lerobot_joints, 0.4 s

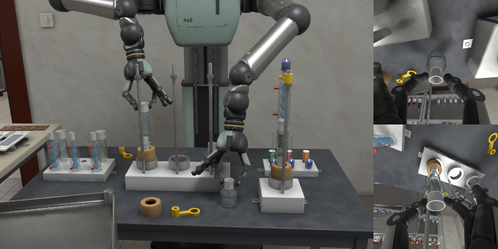R joints 96 49 -102 120 -66 -14 42, 525 -171 272, 30 16 -94, -44 90 1, 27, tips 0 -23 144, 23 79 145, 0 21 145, -23 84 143. L joints 81 17 -118 69 -43 -10 39, 672 107 81, 33 -8 -94, 24 97 0, 30, tips 0 25 145, 23 -102 129, 0 -22 146, -23 -103 129. Torso joints 793. Base. Camera 1784 105 611, -95 -10 -31, -10 99 -3
{"right_j1.pos": 96.2, "right_j2.pos": 49.0, "right_j3.pos": -102.1, "right_j4.pos": 120.0, "right_j5.pos": -66.5, "right_j6.pos": -13.7, "right_j7.pos": 42.4, "right_grip.pos": 21, "right_thumb_x.pos": 0.0, "right_thumb_y.pos": -23.3, "right_thumb_z.pos": 144.0, "right_index_x.pos": 23.0, "right_index_y.pos": 78.8, "right_index_z.pos": 144.5, "right_middle_x.pos": 0.0, "right_middle_y.pos": 21.4, "right_middle_z.pos": 145.4, "right_ring_x.pos": -23.0, "right_ring_y.pos": 84.0, "right_ring_z.pos": 143.1, "left_j1.pos": 81.2, "left_j2.pos": 17.5, "left_j3.pos": -117.9, "left_j4.pos": 68.6, "left_j5.pos": -42.7, "left_j6.pos": -10.3, "left_j7.pos": 39.0, "left_grip.pos": 24, "left_thumb_x.pos": 0.0, "left_thumb_y.pos": 25.4, "left_thumb_z.pos": 144.5, "left_index_x.pos": 23.0, "left_index_y.pos": -102.3, "left_index_z.pos": 129.3, "left_middle_x.pos": 0.0, "left_middle_y.pos": -22.1, "left_middle_z.pos": 146.2, "left_ring_x.pos": -23.0, "left_ring_y.pos": -102.5, "left_ring_z.pos": 129.2, "t1.pos": 793.3, "forward.pos": 0.0, "left.pos": 0.0, "turn_left.pos": 0.0}

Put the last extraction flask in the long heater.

{"right_j1.pos": 95.4, "right_j2.pos": 49.0, "right_j3.pos": -102.3, "right_j4.pos": 119.6, "right_j5.pos": -65.8, "right_j6.pos": -14.5, "right_j7.pos": 41.8, "right_grip.pos": 10, "right_thumb_x.pos": 0.0, "right_thumb_y.pos": 2.8, "right_thumb_z.pos": 132.4, "right_index_x.pos": 23.0, "right_index_y.pos": 78.5, "right_index_z.pos": 144.7, "right_middle_x.pos": 0.0, "right_middle_y.pos": -16.2, "right_middle_z.pos": 125.6, "right_ring_x.pos": -23.0, "right_ring_y.pos": 88.9, "right_ring_z.pos": 139.5, "left_j1.pos": 80.9, "left_j2.pos": 17.5, "left_j3.pos": -118.0, "left_j4.pos": 68.4, "left_j5.pos": -42.4, "left_j6.pos": -10.3, "left_j7.pos": 38.8, "left_grip.pos": 17, "left_thumb_x.pos": 0.0, "left_thumb_y.pos": 20.4, "left_thumb_z.pos": 144.5, "left_index_x.pos": 23.0, "left_index_y.pos": -102.7, "left_index_z.pos": 129.8, "left_middle_x.pos": 0.0, "left_middle_y.pos": -18.1, "left_middle_z.pos": 146.2, "left_ring_x.pos": -23.0, "left_ring_y.pos": -102.9, "left_ring_z.pos": 129.0, "t1.pos": 793.4, "forward.pos": 0.0, "left.pos": 0.0, "turn_left.pos": 0.0}
